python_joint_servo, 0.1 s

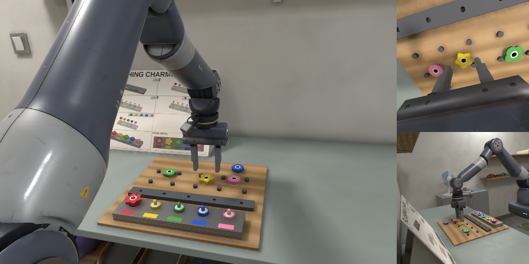R joints 5 53 68 0 59 -7, 604 -44 56, 0 1 -100, -4 100 0, 49. Torso joints 498. Base. Camera -50 -216 417, 90 26 -36, 26 -96 -5
arm.servo_j([0.083, 0.919, 1.190, 0.007, 1.029, -0.130])
arm.gripper.move(0.049)
torso.move(0.498)
base.move(0.000, 0.000, 0.000)

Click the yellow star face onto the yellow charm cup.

arm.servo_j([0.083, 0.924, 1.193, 0.007, 1.016, -0.125])
